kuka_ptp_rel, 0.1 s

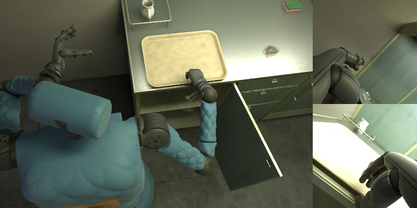R joints -26 36 44 123 -117 59 165, 374 -501 947, 31 2 -95, 95 6 31, 27, tips 16 24 123, 25 67 125, 6 67 125, -14 67 121. L joints 68 14 -51 144 7 -97 132, 415 -30 1303, 43 -89 -12, -90 -42 -10, 96, tips 17 13 122, 29 -106 124, 6 -107 125, -18 -107 121. Torso joints 389. Camera -224 -177 2125, 38 -10 -92, -16 -99 5

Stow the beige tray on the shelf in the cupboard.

R: GRIP(20.8)
R: SET_index({index_x -0.2, index_y -1.5, index_z 0.0})
R: SET_middle({middle_x 0.0, middle_y -1.2, middle_z 0.0})
R: SET_ring({ring_x 0.1, ring_y -1.7, ring_z 0.0})
